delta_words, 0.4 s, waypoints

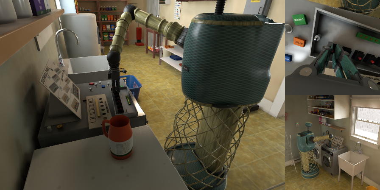R -184 531 1065, 0 100 1, 25 1 -97, 11. Base. Camera 573, 0 47 88, 100 -1 0

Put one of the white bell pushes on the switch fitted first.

R left 2 up 32 away 20 ccw 3 open 22 B500500500
